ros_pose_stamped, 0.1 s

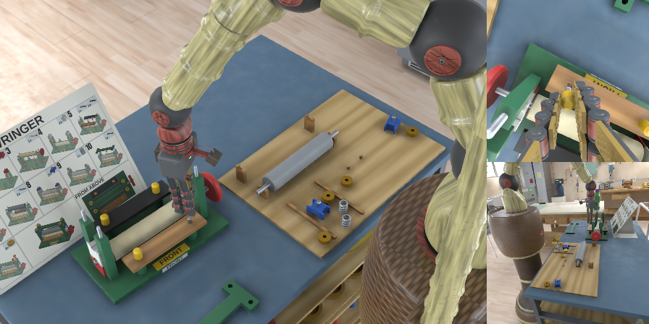R 567 218 994, -1 -1 -100, -45 89 0, 16. Base. Camera -245 782 2110, 52 -47 -71, -70 -71 -4
pose: {position: {x: 0.5668, y: 0.2181, z: 0.9937}, orientation: {x: 0.232, y: -0.973, z: 0.003, w: 0.007}}
gripper: {position: 0.0155}
base: {forward: 0.0000, left: 0.0000, turn_left: 0.000}

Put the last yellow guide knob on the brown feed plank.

pose: {position: {x: 0.5666, y: 0.2166, z: 0.9766}, orientation: {x: 0.232, y: -0.973, z: 0.000, w: 0.002}}
gripper: {position: 0.0090}
